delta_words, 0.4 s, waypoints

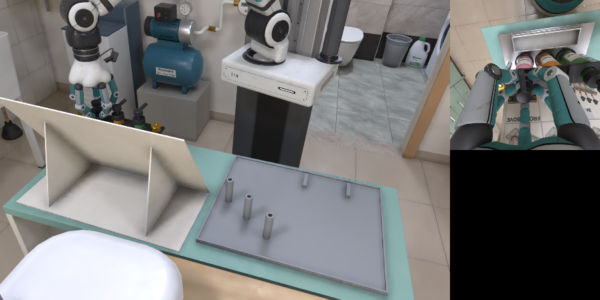R -316 501 829, 0 100 0, 22 0 -97, 29, tips 0 -26 144, 22 -9 146, 13 17 145, -13 17 145, -22 -9 146. Base. Camera 634, 3 60 80, 100 -5 0

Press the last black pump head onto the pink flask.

R right 1 up 26 tipaway 0 open 41t500479502i519495500m513518501r487518501l480495500
